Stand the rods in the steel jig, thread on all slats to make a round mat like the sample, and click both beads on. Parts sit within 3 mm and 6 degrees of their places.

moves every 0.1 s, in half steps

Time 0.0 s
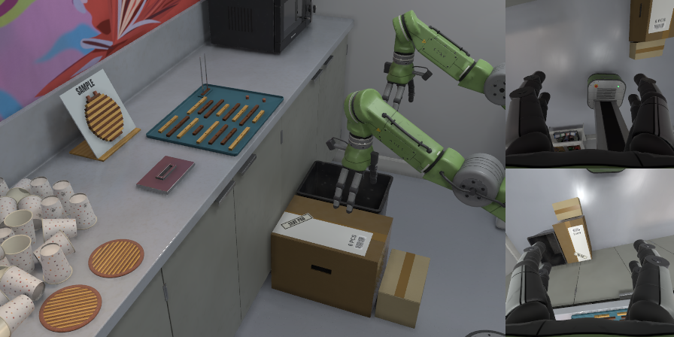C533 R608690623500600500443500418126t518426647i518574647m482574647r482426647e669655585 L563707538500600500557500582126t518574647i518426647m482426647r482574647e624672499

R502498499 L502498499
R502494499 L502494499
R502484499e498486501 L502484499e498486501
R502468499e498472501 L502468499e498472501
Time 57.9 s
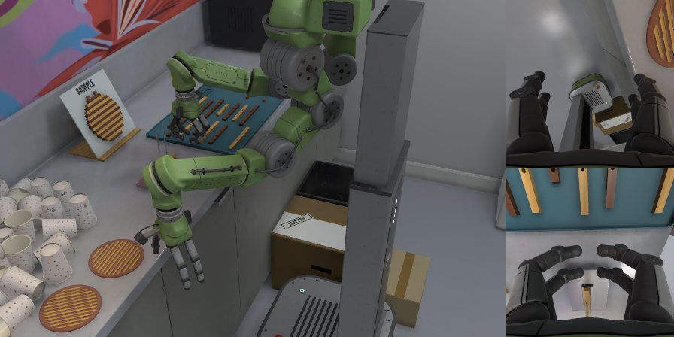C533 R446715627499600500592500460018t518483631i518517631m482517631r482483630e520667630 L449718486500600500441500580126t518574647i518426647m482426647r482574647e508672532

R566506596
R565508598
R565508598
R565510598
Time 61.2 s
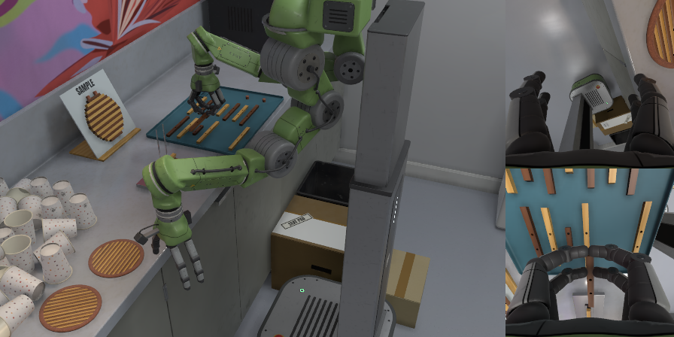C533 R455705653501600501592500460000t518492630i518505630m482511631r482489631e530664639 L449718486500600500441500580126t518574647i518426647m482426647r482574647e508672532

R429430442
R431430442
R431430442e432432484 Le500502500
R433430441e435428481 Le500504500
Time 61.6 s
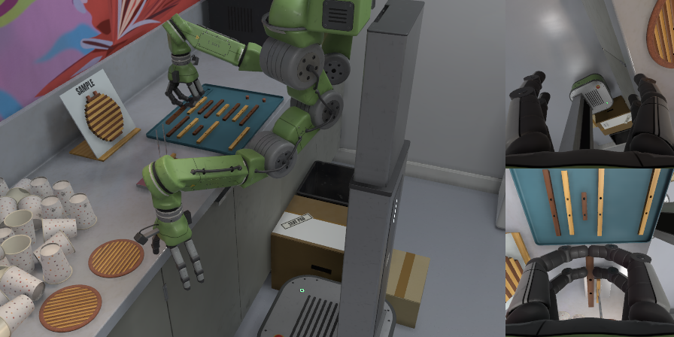C533 R440691641501600501591499460000t518492630i518505630m482511631r482489631e515652636 L449718486500600500441500580126t518574647i518426647m482426647r482574647e508672532

R438434436
R455446420
R478456405
R507474396
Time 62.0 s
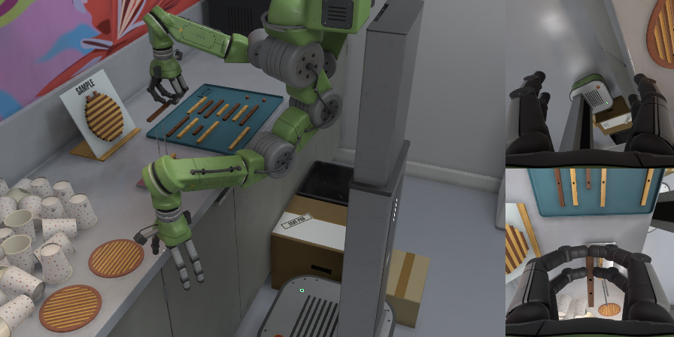C533 R432681623501600501591500460000t518492630i518505630m482511631r482489631e505642629 L449718486500600500441500580126t518574647i518426647m482426647r482574647e508673532

R527488398
R533498414
R529500437
R516502469
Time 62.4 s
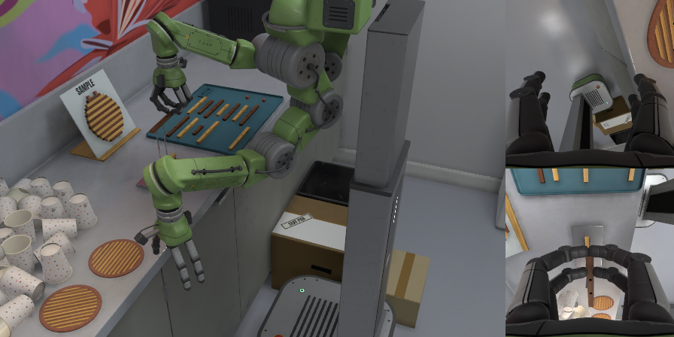C533 R437680606500600501592500460000t518492630i518505630m482511631r482489631e508642622 L449718486500600500441500580126t518574647i518426647m482426647r482574647e508673532

R506500491
hold
hold
hold
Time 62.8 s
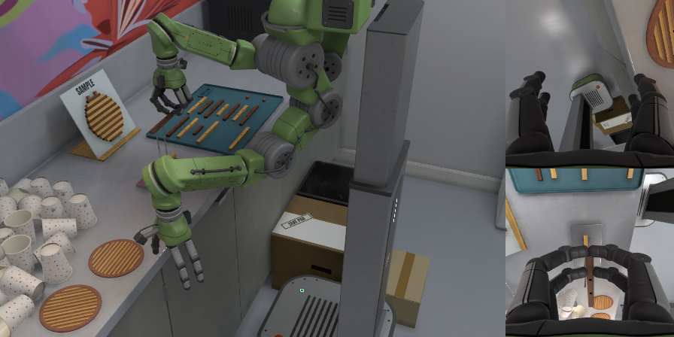C533 R437681606500600500591500460000t518492630i518505630m482511631r482489631e509643621 L449718486500600500441500580126t518574647i518426647m482426647r482574647e508673532

hold
R492500500
R480502499
R481506501
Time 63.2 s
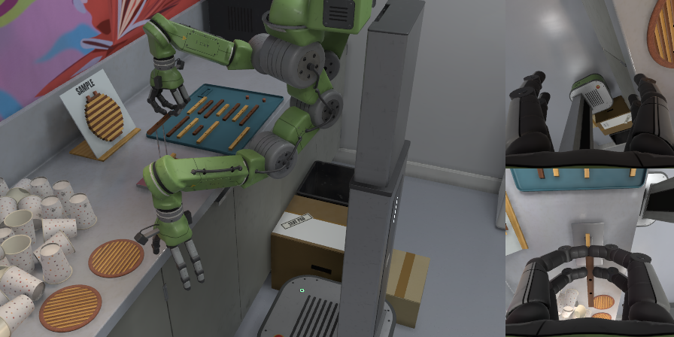C533 R434681606500600500591500460000t518492630i518505630m482511631r482489631e507642621 L449718486500600500441500580126t518574647i518426647m482426647r482574647e508673532

R491508502
R499510502
R504510501
R506512502
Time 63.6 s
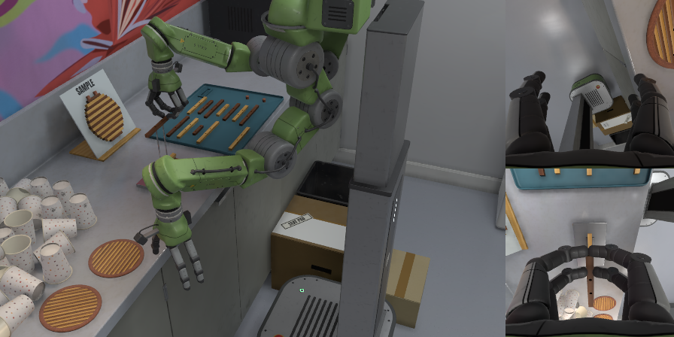C533 R434683606500600500592500460000t518492630i518505630m482511631r482489631e505644621 L449718486500600500441500580126t518574647i518426647m482426647r482574647e508673532

R504510501
R502506501
hold
hold
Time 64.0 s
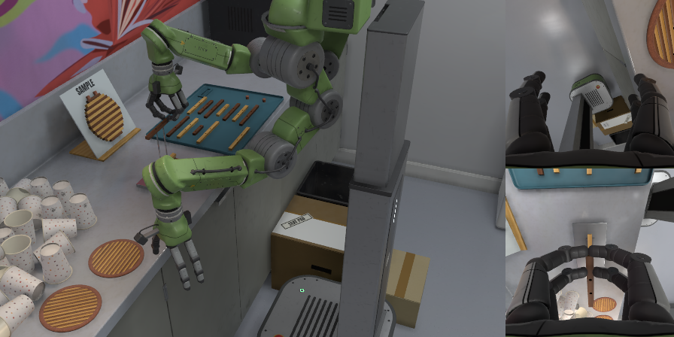C533 R433685606500600500591500460000t518492630i518505630m482511631r482489631e506645621 L449718486500600500441500580126t518574647i518426647m482426647r482574647e508673532

hold
R504526501e506506502 Le498502499
R504556501
R504582501
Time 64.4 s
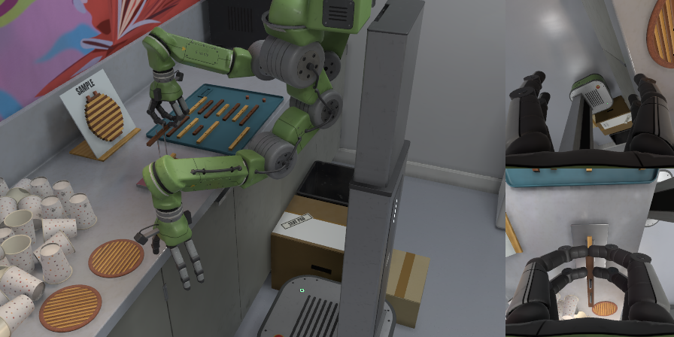C533 R434692606501600500592500460000t518492630i518505630m482511631r482489631e506647621 L449718486500600500441500580126t518574647i518426647m482426647r482574647e508673532

R504592501
R504596501
R504588501
R502564501
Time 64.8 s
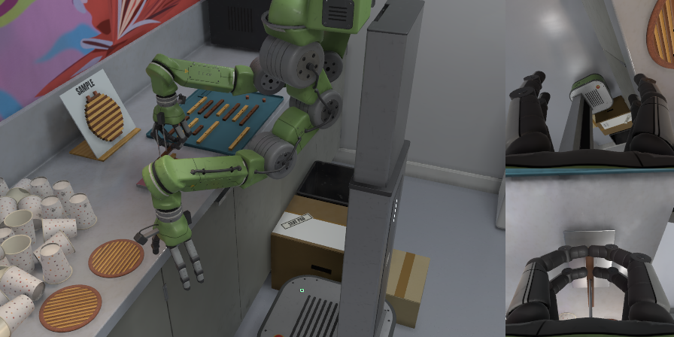C533 R434711606501600501592499460000t518492630i518505630m482511631r482489631e508659621 L449718486500600500441500580126t518574647i518426647m482426647r482574647e508673532

R504540501
R504518501t500499500i500501500m500499499r500501499
Rt500494500i500507500m500503499r500497499
Rt500492501i500511500m500505499r500495499
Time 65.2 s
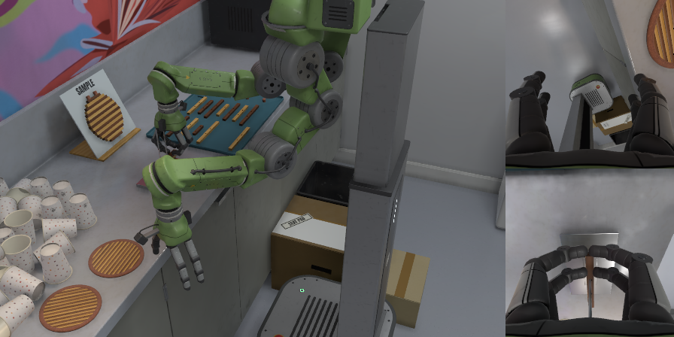C533 R434715606500600500591500460003t518489630i518508630m482512630r482488630e509662621 L449718486500600500441500580126t518574647i518426647m482426647r482574647e508673532

Rt500493501i500510501m500506500r500494500
Rm500504501
Rt500498500
hold
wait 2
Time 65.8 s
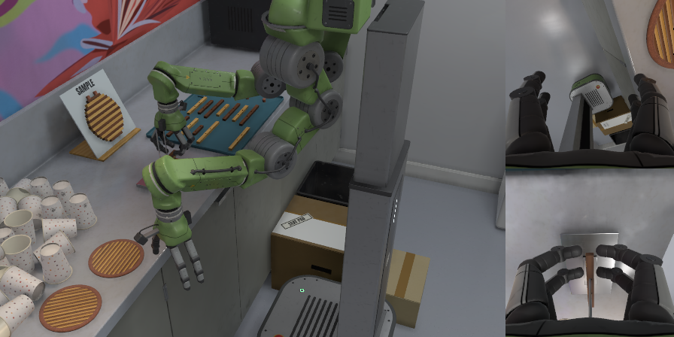C533 R434715606500600500592500460017t518483631i518516631m482517631r482483631e509662621 L449718486500600500441500580126t518574647i518426647m482426647r482574647e508673532

R512488526
R519480553
R522484582
R518496602498500501500
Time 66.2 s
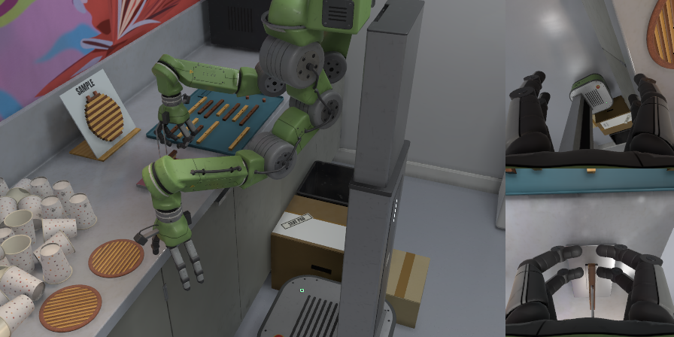C533 R436712615500600500592500460017t518483631i518516631m482517631r482483631e512662626 L449718486500600500441500580126t518574647i518426647m482426647r482574647e508673532

R517506614
R515512616498500501500
R513512613498500501500
R513512615498500501500
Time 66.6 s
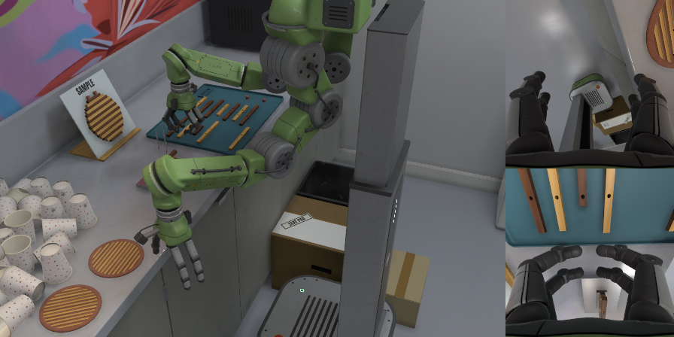C533 R439714638499600498592500460017t518483631i518516631m482517631r482483631e516665635 L449718486500600500441500580126t518574647i518426647m482426647r482574647e508673532

R513512613498500499500
R513514615498500499500
R514516611498500501500
R514522605
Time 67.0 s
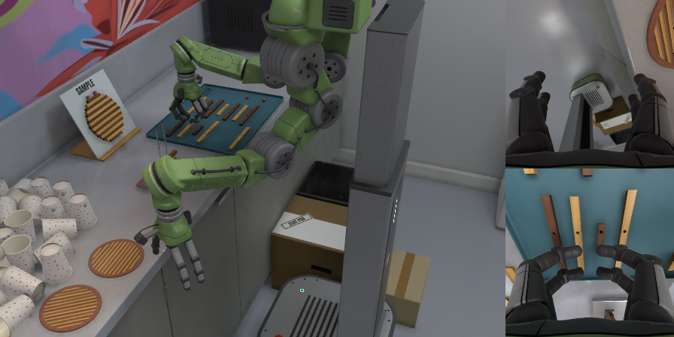C533 R441717662499600495592499460017t518483631i518516631m482517631r482483631e516665645 L449718486500600500441500580126t518574647i518426647m482426647r482574647e508673532

R511530584499500502500
R507532558
R505520528
R502506509
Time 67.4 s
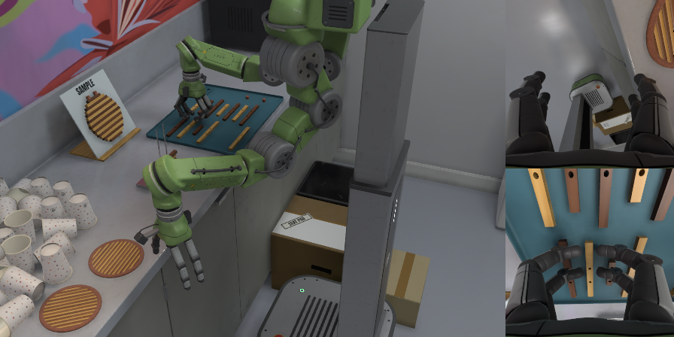C533 R443723674498600494592499460017t518483631i518516631m482517631r482483631e516666650 L449718486500600500441500580126t518574647i518426647m482426647r482574647e508673532

hold
hold
R502512499
R502526499t500504500i500497500m500497500r500503500
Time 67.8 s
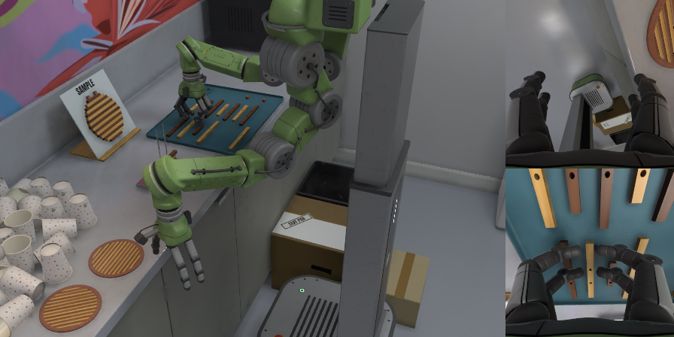C533 R443724674498600495592500460017t518483631i518516631m482517631r482483631e516666650 L449718486500600500441500580126t518574647i518426647m482426647r482574647e508673532

R504522501t500506500i500495500m500495500r500505500
Ri500495500m500495500
Rt500504500i500495500m500495500r500505500
Rt500498500i500499500m500495500r500505500
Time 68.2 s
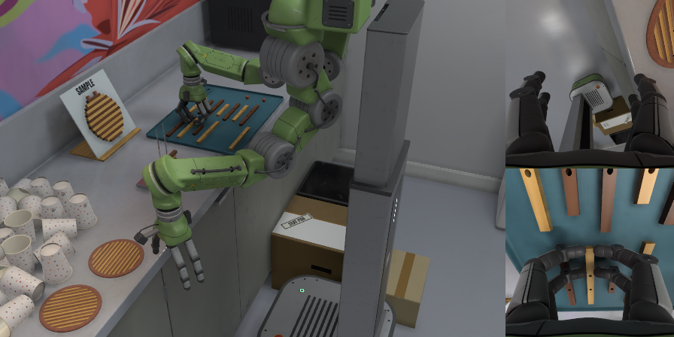C533 R443727675498600495592500460008t518488631i518512631m482512631r482488631e516668650 L449718486500600500441500580126t518574647i518426647m482426647r482574647e508673532

Rm500495499r500505500
Rt500500499i500498499m500499499r500501499
Rt500506497i500491495m500492495r500508495
Rt500510494i500485490m500486490r500514490
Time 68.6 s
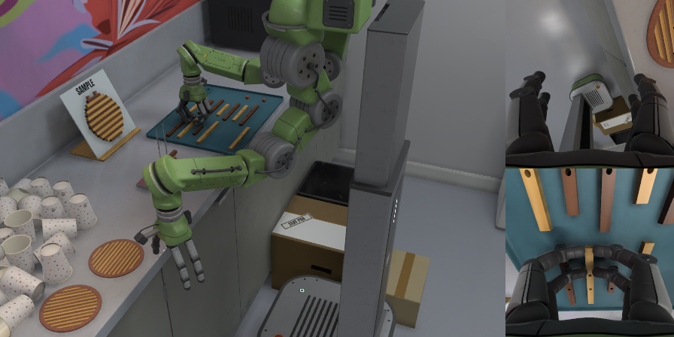C533 R443727674498600495592500460007t518488630i518511631m482511631r482488631e516668650 L449718486500600500441500580126t518574647i518426647m482426647r482574647e508673532

Rt500512493i500482488m500481487r500519487
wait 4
R502496499
R501472496
R499444489
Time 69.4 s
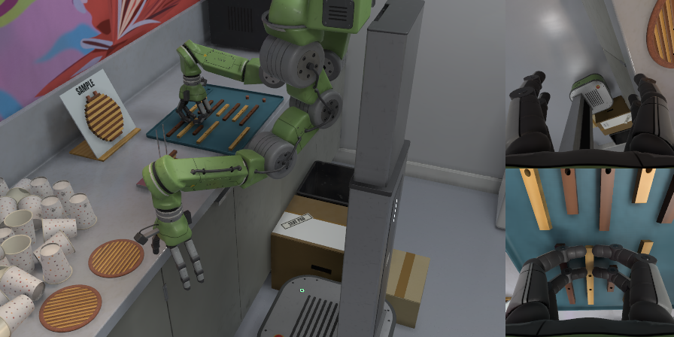C533 R443725674498600495592500460006t518489630i518511631m482511631r482488631e516667650 L449718486500600500441500580126t518574647i518426647m482426647r482574647e508673532

R490424466
R485418440
R482416421
R481420416
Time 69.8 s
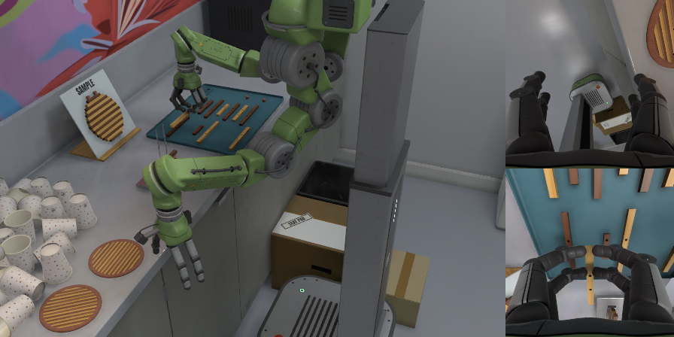C533 R440709664497600495592500460006t518489630i518511631m482511631r482488631e514661646 L449718486500600500441500580126t518574647i518426647m482426647r482574647e508673532

R479422416
R478420418
R480420418
R483424417
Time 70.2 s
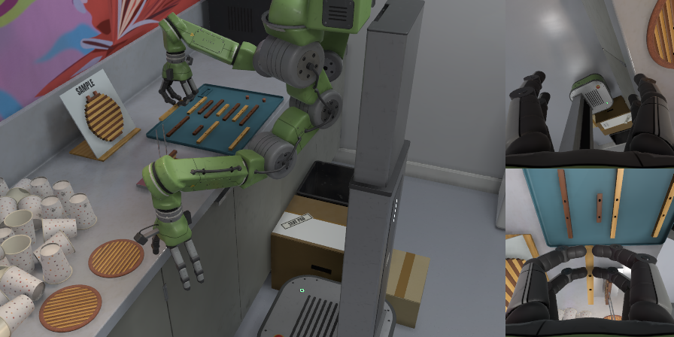C533 R435693646498600495592500460006t518489630i518511631m482511631r482488631e510652639 L449718486500600500441500580126t518574647i518426647m482426647r482574647e508673532

R485432409
R489444402
R495462393
R502478393
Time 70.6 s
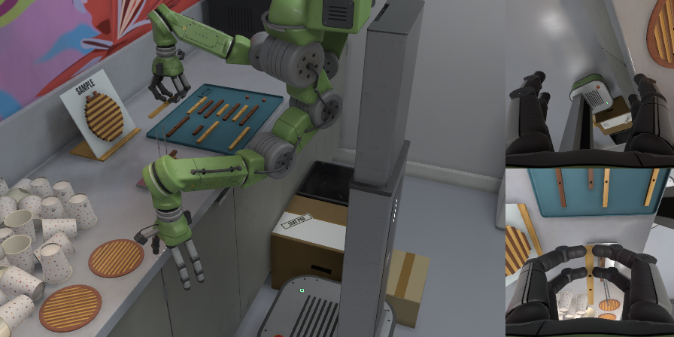C533 R432681626498600495592500460006t518489630i518511631m482511631r482488631e506645631 L449718486500600500441500580126t518574647i518426647m482426647r482574647e508673532

R506492408
R508498432
R505500466
R503500490
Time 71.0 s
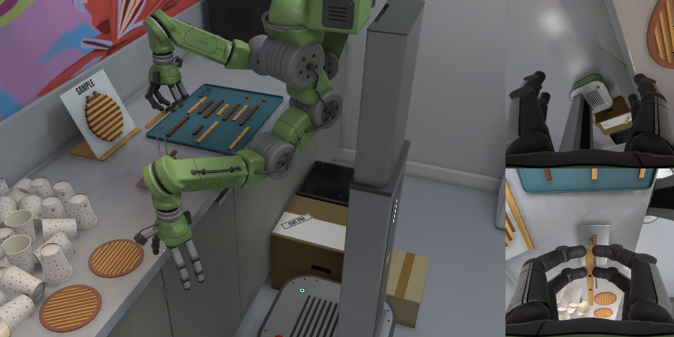C533 R432681611498600495592500460006t518489630i518511631m482511631r482488631e505645625 L449718486500600500441500580126t518574647i518426647m482426647r482574647e508673532

hold
R503498503
R504498499
R505498483
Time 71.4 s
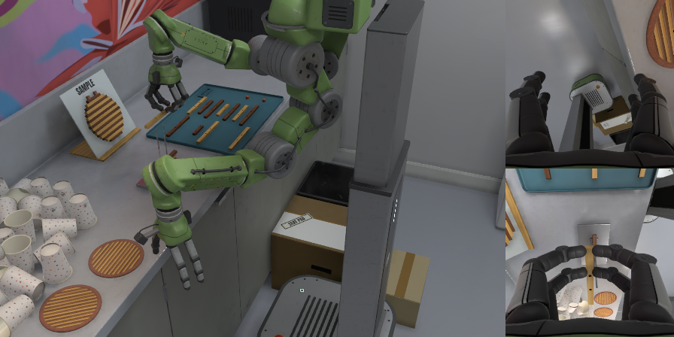C533 R432681611498600495592500460006t518489630i518511631m482511631r482488631e505645625 L449718486500600500441500580126t518574647i518426647m482426647r482574647e508673532

R507498467e498494485
R505500466e502490486 Le500500500
R505504474e501496490
R504508485e500502494
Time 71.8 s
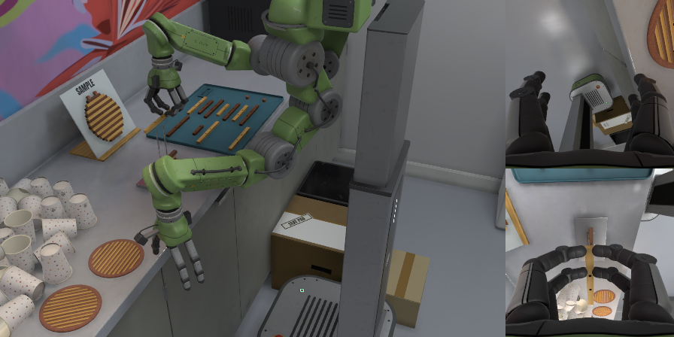C533 R433681605498600495592500460006t518489630i518511631m482511631r482488631e506644622 L449718486500600500441500580126t518574647i518426647m482426647r482574647e508673532

R503508495e503500497 Le498502499
R504510501
R504512501
R504514501
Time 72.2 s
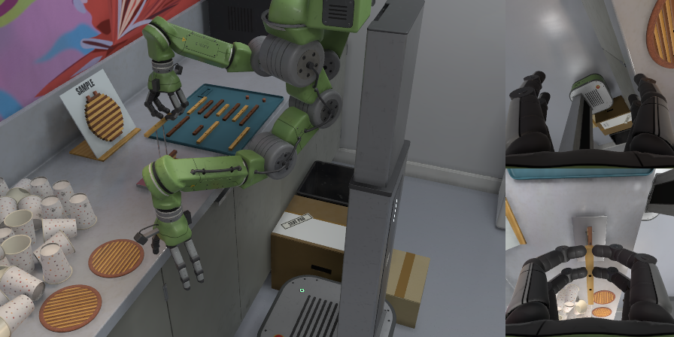C533 R433684604498600495592500460006t518489630i518511631m482511631r482488631e506645622 L449718486500600500441500580126t518574647i518426647m482426647r482574647e508673532

R502510501
R502506501
hold
hold
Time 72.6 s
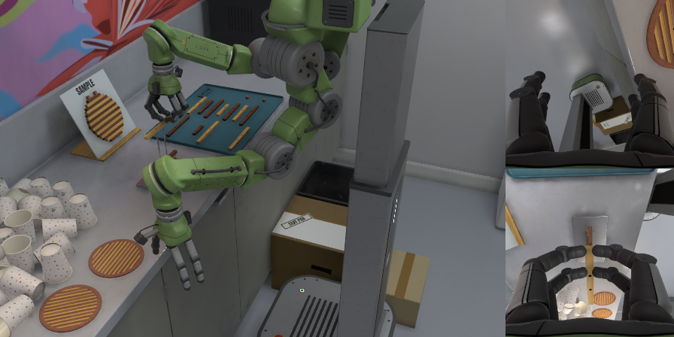C533 R433685604498600495592500460006t518489630i518511631m482511631r482488631e506646621 L449718486500600500441500580126t518574647i518426647m482426647r482574647e508673532

hold
R504524501
R504550501
R504576501
